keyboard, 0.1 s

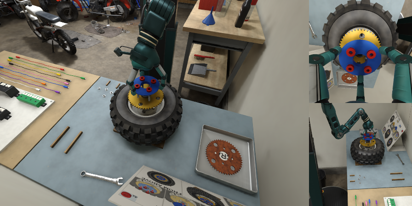R -29 372 404, 0 100 0, 69 1 73, 103, tips 0 -61 153, 52 30 152, -51 30 153. Base. Camera 615, 1 77 64, 100 -1 0

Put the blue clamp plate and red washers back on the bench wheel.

> f2 x15
